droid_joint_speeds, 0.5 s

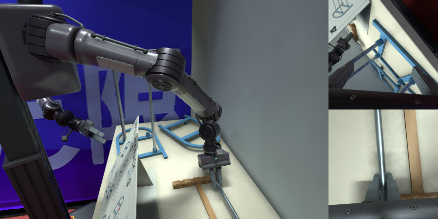R joints 72 38 -122 55 -61 -6 48, 479 -452 24, -11 -36 -93, -92 38 -4, 11. L joints -40 46 -55 118 24 2 55, 185 25 100, 62 -61 -49, 13 69 -71, 110. Torso joints 809. Base. Camera 47 -797 579, 48 78 -40, 84 -54 -5

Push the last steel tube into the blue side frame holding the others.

[0.24, 0.25, 0.07, 0.45, -0.13, -0.10, 0.01, 1.00, 0.00, 0.00, 0.00, 0.00, 0.00, 0.00, 0.00, 0.00, 0.000, 0.000, 0.000, 0.000]
